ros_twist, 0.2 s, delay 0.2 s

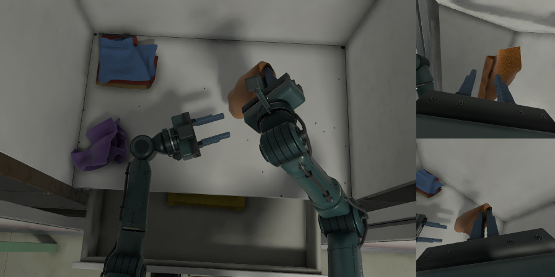R 588 -96 1158, 84 6 -55, 44 -67 60, 7. L 547 -19 934, 32 -95 5, 95 32 -1, 41. Base. Camera 237 15 1916, 27 0 -96, 5 -100 1

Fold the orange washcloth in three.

right_twist: {linear: {x: 0.000, y: 0.000, z: 0.000}, angular: {x: 0.00, y: 0.00, z: 0.00}}
right_gripper: {position: 0.005}
left_twist: {linear: {x: -0.001, y: -0.054, z: -0.001}, angular: {x: 0.00, y: 0.00, z: 0.00}}
left_gripper: {position: 0.041}
cmd_vel: {linear: {x: 0.000, y: 0.000}, angular: {z: 0.00}}
